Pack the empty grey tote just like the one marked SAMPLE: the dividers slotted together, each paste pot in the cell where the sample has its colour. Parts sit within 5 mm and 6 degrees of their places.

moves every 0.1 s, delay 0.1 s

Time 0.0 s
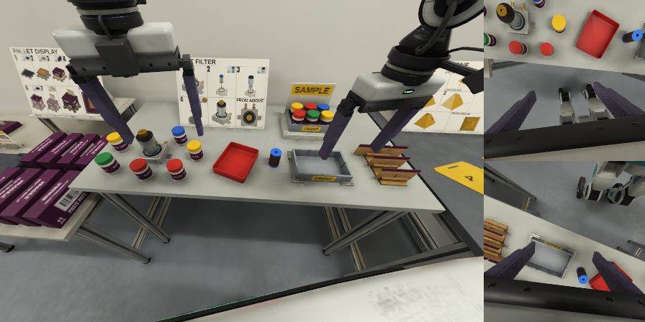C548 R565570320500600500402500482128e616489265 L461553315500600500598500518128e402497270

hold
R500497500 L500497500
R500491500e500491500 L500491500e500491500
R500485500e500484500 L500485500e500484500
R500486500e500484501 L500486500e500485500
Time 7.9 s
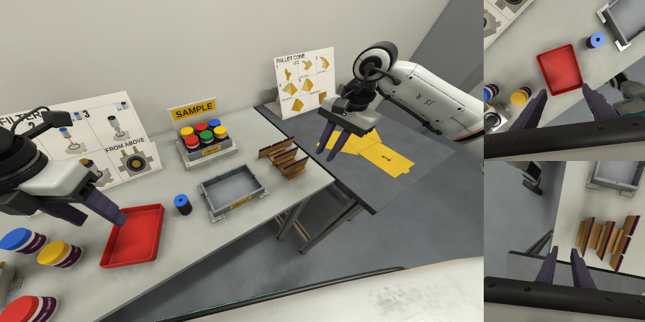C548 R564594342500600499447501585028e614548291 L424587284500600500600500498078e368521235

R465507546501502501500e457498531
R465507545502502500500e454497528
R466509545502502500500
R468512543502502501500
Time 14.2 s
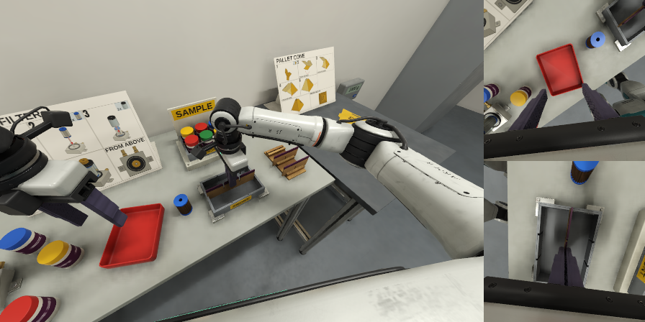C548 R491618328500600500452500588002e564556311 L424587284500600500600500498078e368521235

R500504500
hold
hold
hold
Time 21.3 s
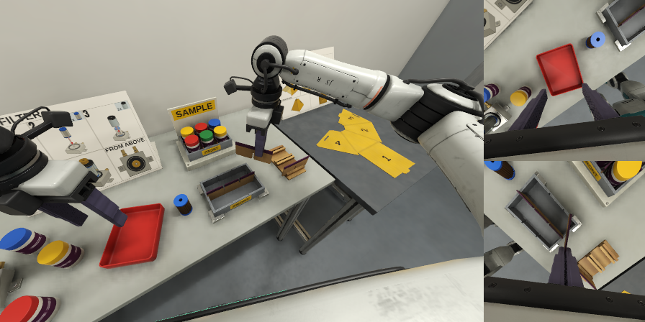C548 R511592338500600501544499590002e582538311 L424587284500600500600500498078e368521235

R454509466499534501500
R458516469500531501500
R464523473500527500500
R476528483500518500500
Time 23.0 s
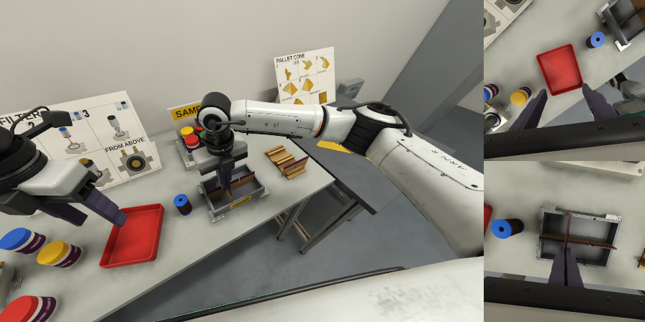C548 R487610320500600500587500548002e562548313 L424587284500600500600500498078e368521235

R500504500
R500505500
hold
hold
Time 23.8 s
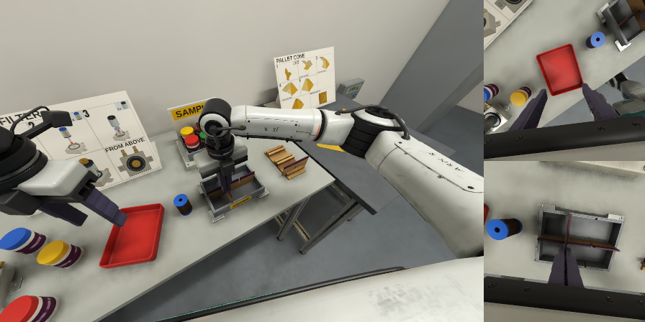C548 R487615320500600500587500548002e562550313 L424587284500600500600500498078e368521235

R500514500
R500511500
R500507500500500500526
hold
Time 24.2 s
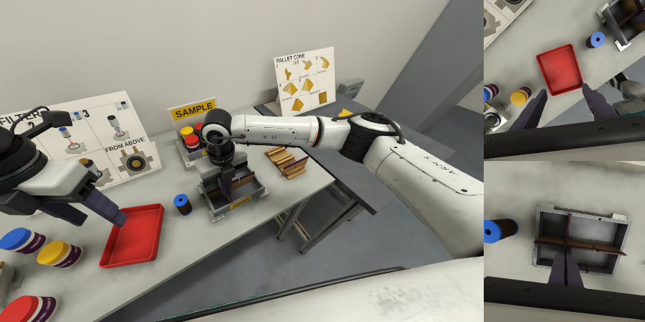C548 R487619320500600500587500548002e562552312 L424587284500600500600500498078e368521235

hold
hold
hold
hold
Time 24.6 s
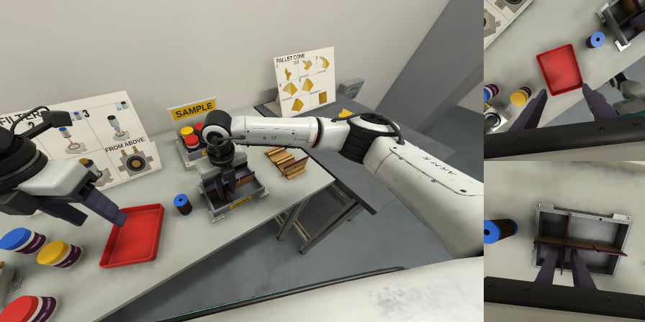C548 R487620320500600500587500548028e562553312 L424587284500600500600500498078e368521235

hold
hold
R500492500 L496500499
R500481500 L492499499
R502465500501501500500 L491499499
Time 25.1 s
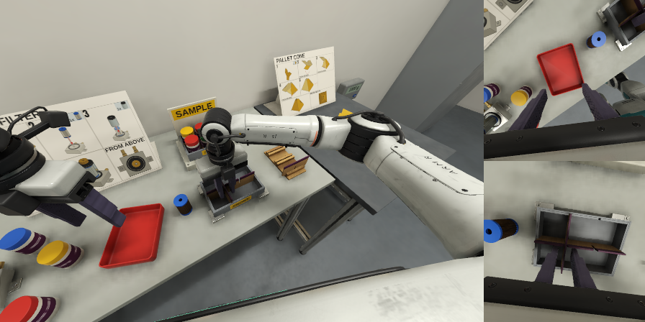C548 R487617320500600500587500548028e562552312 L423587284500600500600500498078e367521234

R506453503500504500500 L492500499
R518454509500514500500 L496500499
R531464515500524500500
R540481519500529500500
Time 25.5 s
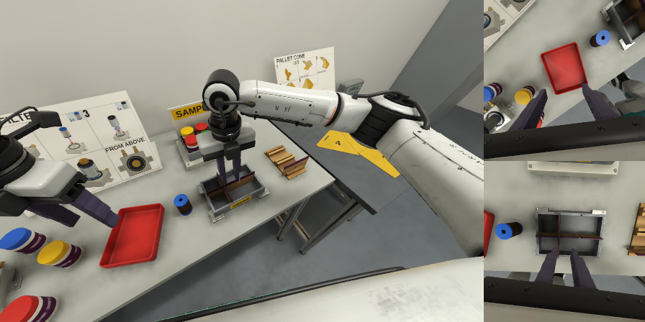C548 R493599323500600501594500535028e565543313 L421587284500600500600500498078e367522231

R544494520499532500500
R545500520499533500500
R544501521500533499500
R544501521500533499500
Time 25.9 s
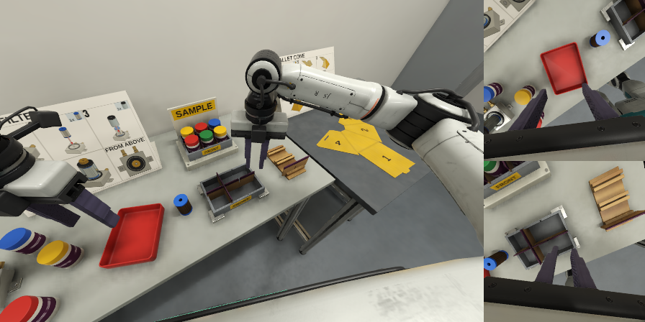C548 R512595332499600500599501486028e581542311 L421587284500600500600500498078e367522231

R544500521500533500500
R545500521500533500500
R544501521500533499500
R543506520500532499500
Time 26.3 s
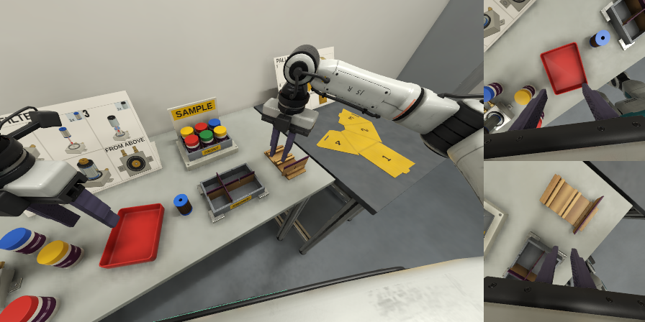C548 R532595341499600500579501439028e595542305 L421586284500600500600500498078e367522231

R540512519500530499500
R529522513500521500500
R516530507500511500500
R507526503500505499500
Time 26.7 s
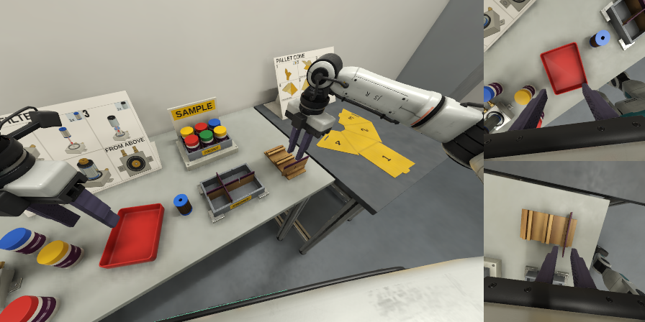C548 R547603348499600500551500414028e603544300 L421586284500600500600500498078e367522231

R502516501
R500507500
R500502500
hold
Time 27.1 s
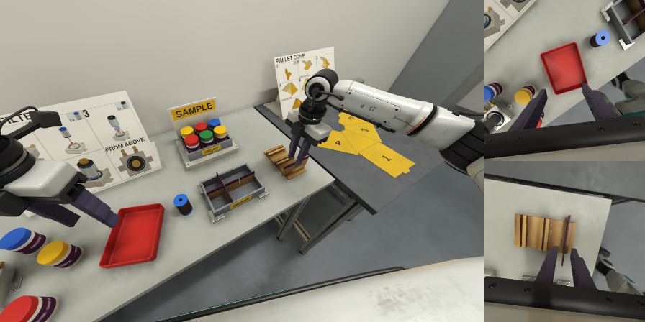C548 R548609348500600500549500413028e604547299 L421587284500600500600500498078e367522231

hold
R499505500
R499510499
R499516499
R500520499
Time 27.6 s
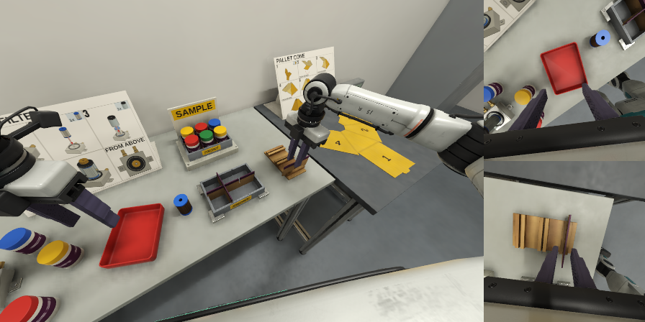C548 R548612348500600500549500413028e604548299 L421587284500600500600500498078e367522231

R500517499
R500511500
hold
R500501500
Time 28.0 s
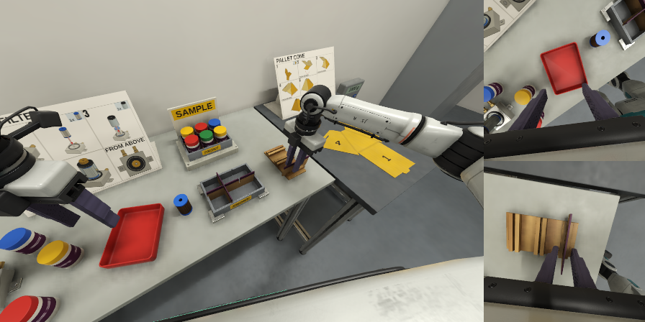C548 R548618348500600500549499413028e604550299 L421587284500600500600500498078e367522231

R500500500501500500472
hold
hold
hold
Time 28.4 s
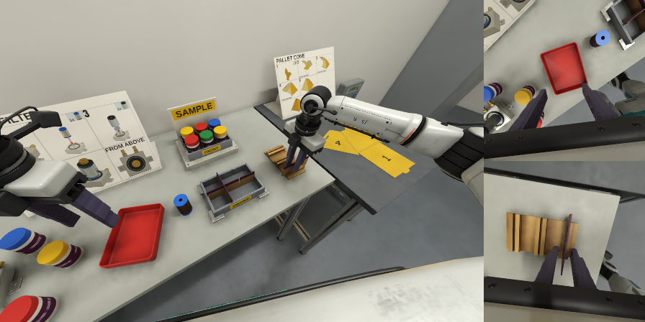C548 R548619348500600500549500413025e604551298 L421587284500600500600500498078e367522231

hold
hold
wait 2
R500492500 L491500496500501500500
R499481500 L481501492
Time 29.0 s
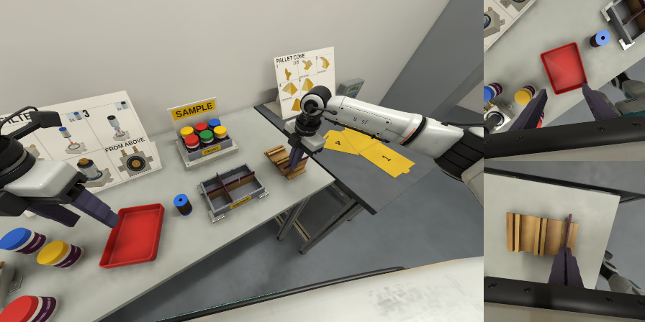C548 R548619348500600500549500413002e604551298 L421587284500600500600500498078e367522231

R496464498500497500500 L466501487500501500500
R492453496499492500500 L452502482500502500500
R482454492499482500500 L443502478
R471462487500473500500 L439502477500502501500
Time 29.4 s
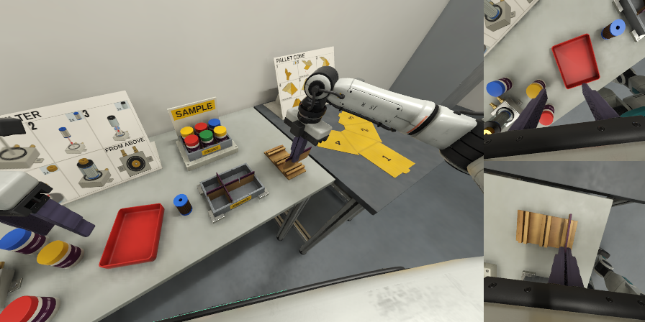C548 R546604347500600500554500416002e604545300 L406587278501600500600499496078e364529216

R466475485500468500500 L438503477500502501500
R465487485500467500500 L438502477500502501500
R465495485500467500500 L438502476e509517471
R465498485500467500500 L438502476499502501500e508517477
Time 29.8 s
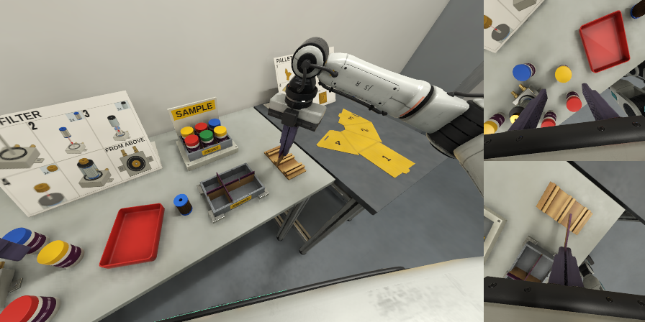C548 R532592341500600501586500448002e596541305 L380588268501600501600499493078e366538196

R465500485499467500500 L438502477
R465502485499467500500 L437503477500502501500
R465505485500467501500 L437503477500502502500
R466508485500468501500 L438502477500502502500
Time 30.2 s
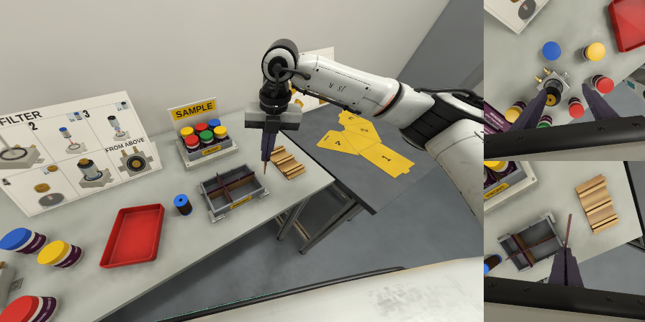C548 R516592334501600500600499497002e585541310 L352589257502600500600498490078e369544187

R468516486500470501500 L438503478500502502500e498499505
R472523489500473500500 L438506478500502502500e496496509
R482528493500483500500 L440513479499502502500e495494513
R492529497500493501500 L445520480499502502500
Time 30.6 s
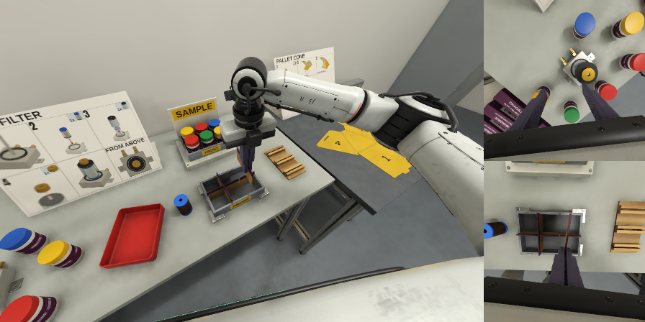C548 R502599328500600500591500542002e575544312 L326591247502600501599499487078e369543189

R498523499500497501500 L458526486
R500514500 L472529492
L484523496
R500502500 L493515499
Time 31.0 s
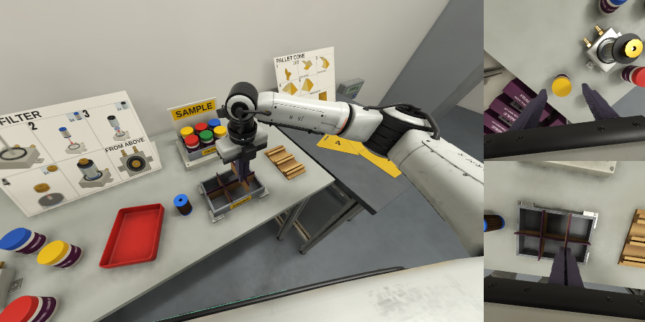C548 R500609327500600500587500549002e573549312 L307602240502600500599498486078e367539195

L498508501
hold
hold
hold
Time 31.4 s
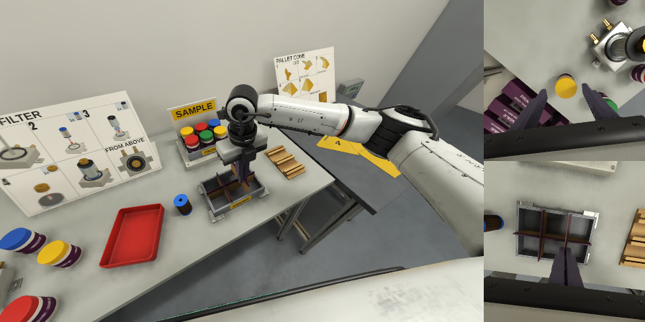C548 R500609327500600500587500549002e573549312 L306607239500600500599500486078e366539195

R500500500500501500500
R500502500
R500503499
R501503499
R501503500
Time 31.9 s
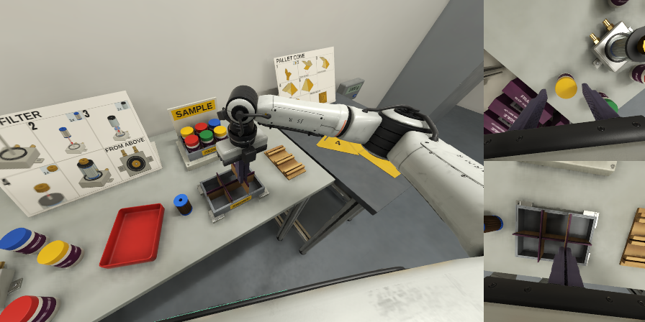C548 R500610327500600500588500548002e574549311 L306607240500600500599500486078e366539195

R500504500
R500505500
R500504500
R500503500
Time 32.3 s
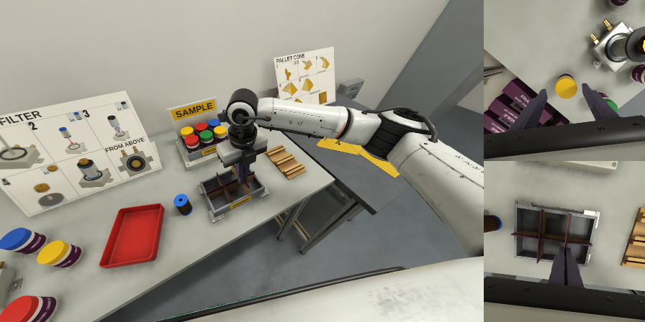C548 R500612327500600500588500548002e574550311 L306607240500600500599500486078e366539195

R500501500
hold
hold
R500505500 L501507500
R500510500 L502514500
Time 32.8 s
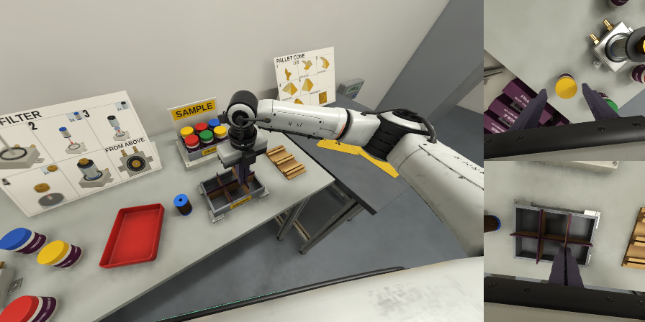C548 R500612327500600500588500548002e574550311 L306607240500600500599500486078e366539195

R500513500 L503515500
R500513500 L503512500
R500511500 L501507500
R500507500
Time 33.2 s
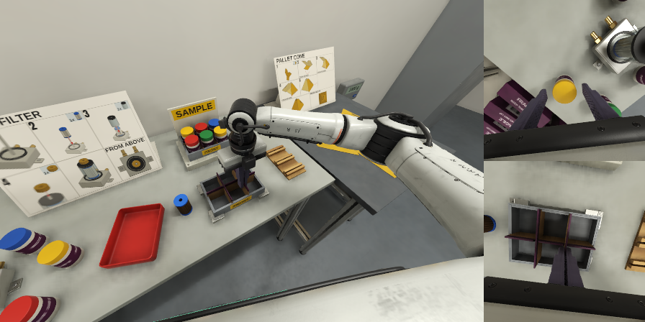C548 R501618327500600500588500548002e574553311 L307612240500600500599500486078e367540195

R500503500 L500500500
R500501500
hold
R500500500500500500526 L500500500500500500463
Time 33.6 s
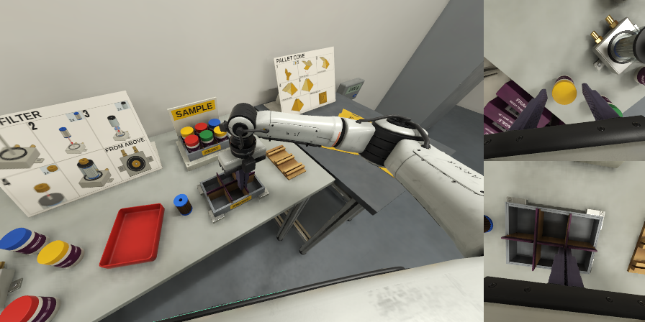C548 R501620327500600500588500548002e574554311 L307613240500600500599500486078e367540195

hold
hold
hold
hold
hold
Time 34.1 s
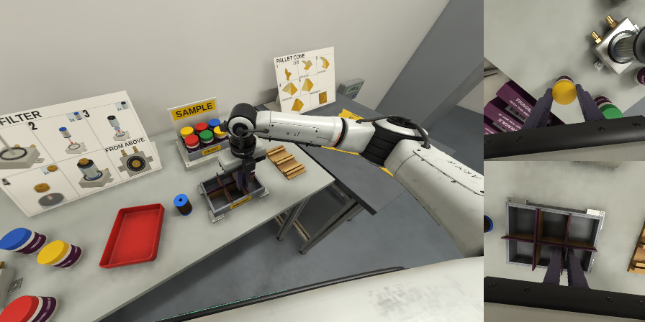C548 R501619327500600500588500548023e574554310 L307613240500600500599500486050e367540195

hold
hold
R500493500 L500491500
R500484500 L500480500
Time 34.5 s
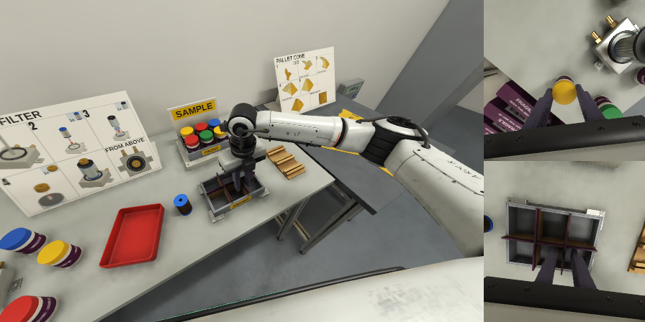C548 R501619327500600500588500548028e574553311 L307613239500600500599500486050e367540194

R501469500 L501463501
R505457498500500500540e503476504 L503448502
R515451495500500500540 L511442506500501500500
R525451491500500500540 L521443511
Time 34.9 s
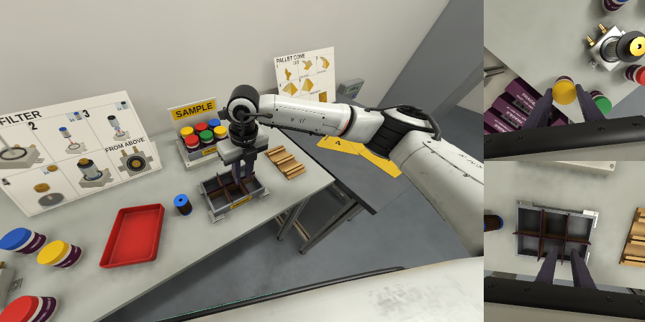C548 R501607327500600500588500548028e575547312 L307598240500600500599500486050e367539194

R537460487500500500540e536473492 L535453518
R547472484499500499540e545476486 L546467524500501499500e501503499
R553483481499501499540 L554483528e501507499
R555491480499500499524 L558494530500501499500
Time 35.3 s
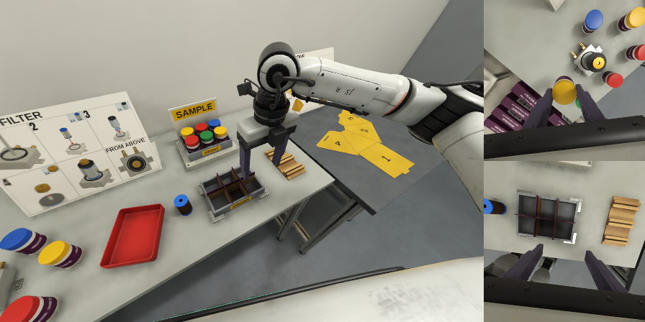C548 R517589322499600501588500548104e590536308 L321578247499600500599501484050e367539194

R556496480 L560499530500502499500
R557500479 L560500530
R557501479 L559500531500501498500
R557501480 L560500531500502498500
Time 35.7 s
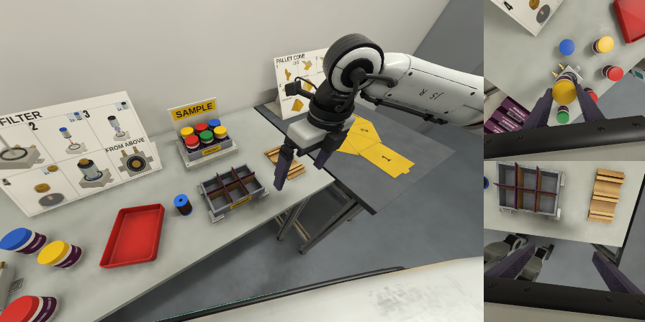C548 R541587313500600501588500548128e612536294 L346576260498600500598502482050e367540194

R555501480 L560501531
R552501481 L560500531500501499500
R543501484 L560500531500502499500
R534501488 L560500531
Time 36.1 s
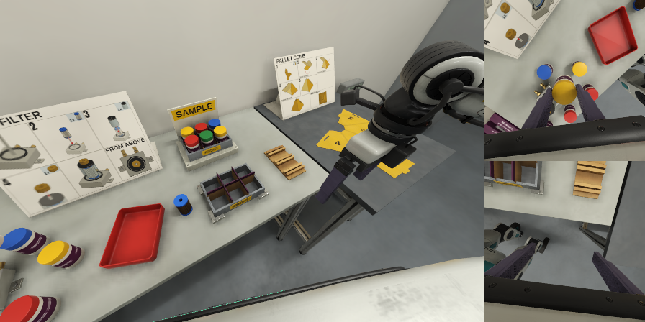C548 R565587304500600501588500548128e630535270 L372576274499600500598501481050e365534203

R523500492 L560501531500501498500e500481541
R514500495 L560501530500501498500e504476545
R507500498 L560500530500502499500
L560500531
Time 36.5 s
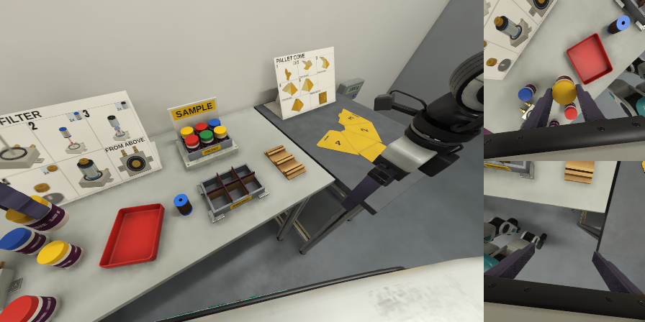C548 R576586300500600500588500548128e635534256 L397576287499600500598501478050e365525222

L560500531500501499500
L560500531
L560500530501501499500e529483552
L560500530501502499500e534484550
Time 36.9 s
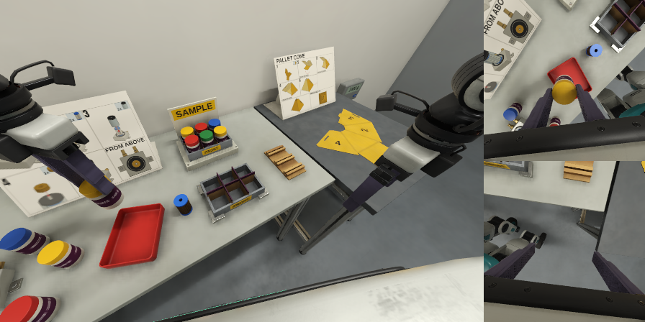C548 R576587300500600500588500548128e635534256 L423576300499600499597501477050e373517246

L560500531e539488549
L560501531500501499500e543491546
L560503530500501499500e547494542
L558507529501501499500e548498537
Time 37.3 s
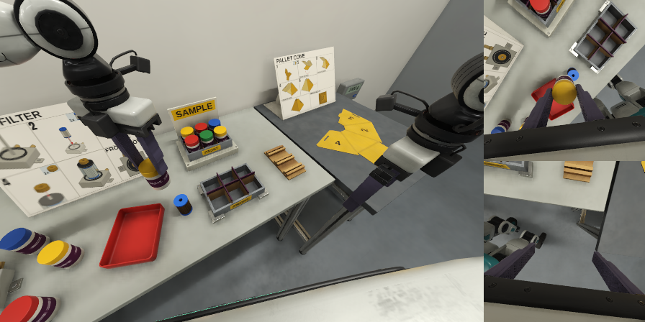C548 R576587300501600500588499548128e635534256 L449576314499600499597501474050e390511268

L552518527501501499500e544507532
L544530523501501499500e538514526
L529536515e526517518
L514535507e512516510
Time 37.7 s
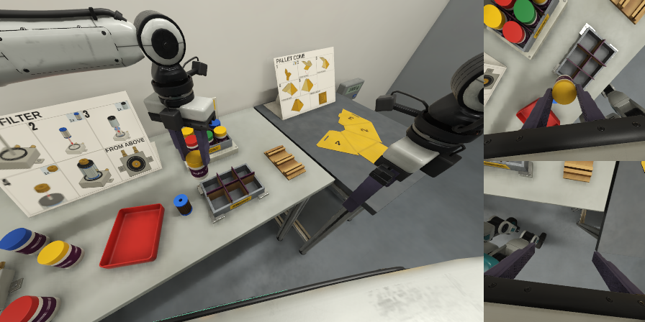C548 R576587300500600500588499548128e635534256 L471584325499600499596500473050e410513282

L506526503
L502516501
L501507500
hold
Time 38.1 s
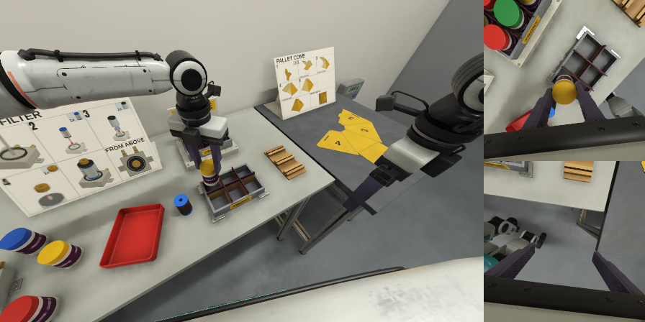C548 R576587300500600500588500548128e635534256 L475595327500600500596500473050e413519285

hold
hold
L499501501
L498504501
L498510501
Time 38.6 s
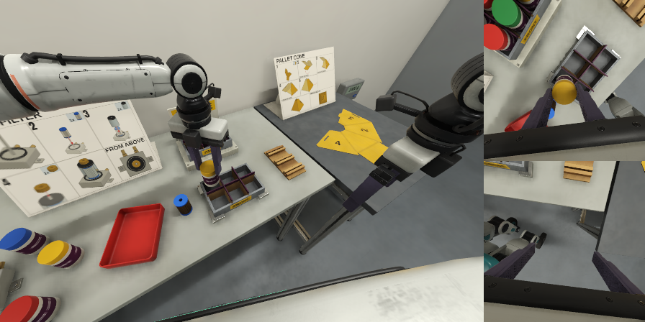C548 R576587300500600500588500548128e635534256 L475596327500600500596500473050e413519285

L499516500
L500522500
L501525500
L500523500
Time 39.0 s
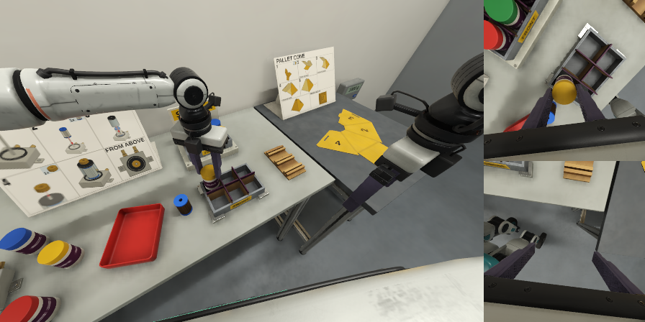C548 R576587300500600500588500548128e635534256 L474604327500600500596500473050e413525286

L500519500e501506501
L500513500
L500507500500501500511
L500503500
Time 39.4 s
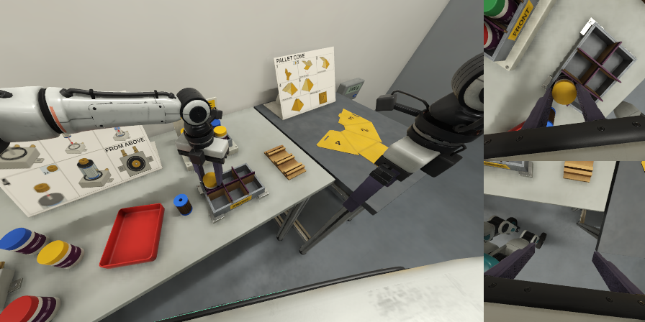C548 R576586300500600500588500548128e635534256 L474611327500600500596500473050e414526287

L500501500500500500500
hold
hold
hold
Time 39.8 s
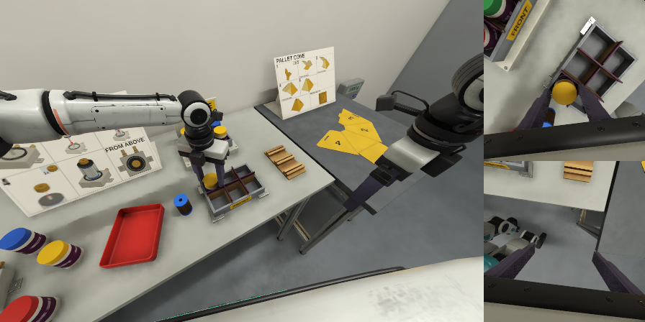C548 R576586300500600500588500548128e635534256 L474612327500600500596500472061e414527287

L500491500
L499480499
L496464497
L489455494500500500517
L470467483e469481481
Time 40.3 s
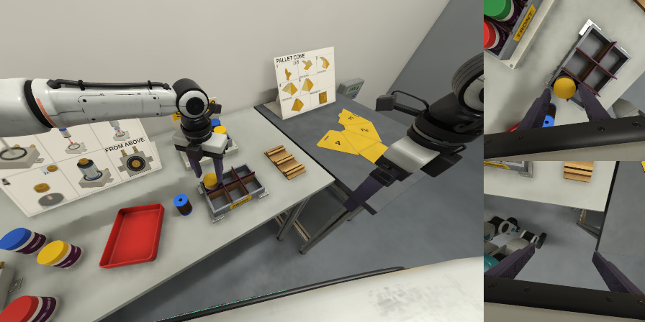C548 R576586300500600500588500548128e635534256 L474603327500600500596500472061e412523286

L453487472e455489472
L444498468e449498465
L442501467e450500459
L443501467
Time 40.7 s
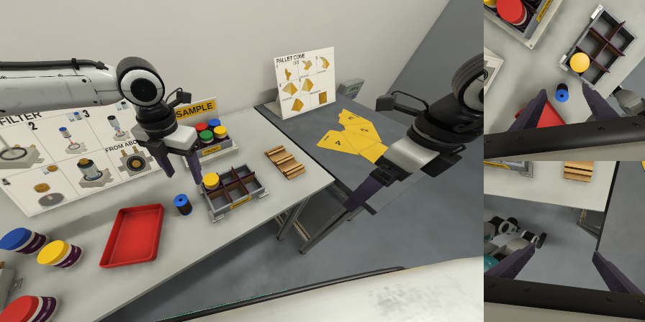C548 R576587300500600500588500548128e635534256 L453595315500600501596500472078e389518269

L443500467
R500500500 L442501467
L443501467
L443501466
